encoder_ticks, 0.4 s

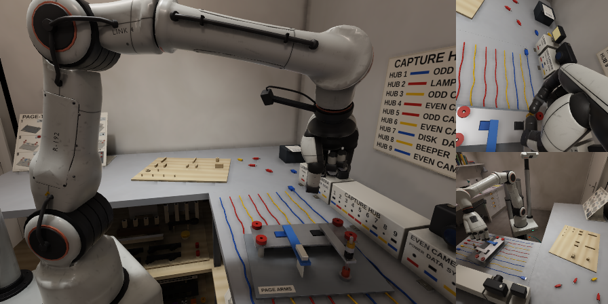R joints 51 7 94 6 83 -102, 459 -330 152, -11 -4 -99, 94 32 -12, 0, tips 24 51 154, 26 79 157, 9 64 89, -14 61 80, -31 59 72. Torso joints 333. Base. Camera -17 -500 380, 71 65 -27, 67 -74 0
2630,2127,3122,2119,2995,886,0,24,51,154,26,79,157,9,64,89,-14,61,80,-31,59,72,333,0,0,2048

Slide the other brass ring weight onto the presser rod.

2713,2224,3002,2061,3073,801,0,26,57,152,27,73,153,9,63,90,-14,61,79,-30,59,73,333,0,0,2048
